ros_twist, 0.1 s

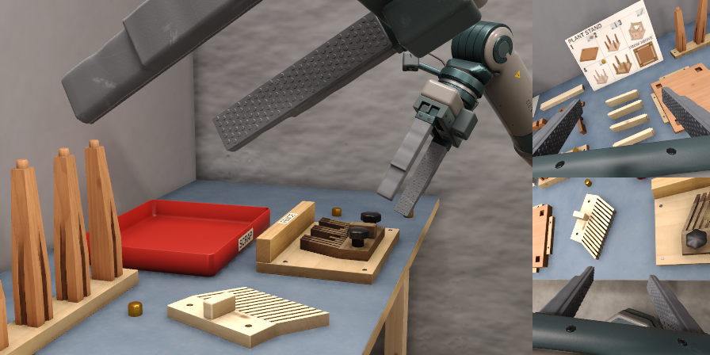R 571 -166 147, 31 45 -84, 7 -89 -45, 86. L 436 507 351, 81 20 -55, 8 -97 -24, 128. Base. Camera 185 825 397, 51 -83 -20, -85 -52 0

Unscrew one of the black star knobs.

right_twist: {linear: {x: 0.095, y: -0.090, z: -0.010}, angular: {x: -0.06, y: 0.63, z: -1.71}}
right_gripper: {position: 0.079}
left_twist: {linear: {x: 0.000, y: 0.000, z: 0.000}, angular: {x: 0.00, y: 0.00, z: 0.00}}
left_gripper: {position: 0.128}
cmd_vel: {linear: {x: 0.000, y: 0.000}, angular: {z: 0.00}}
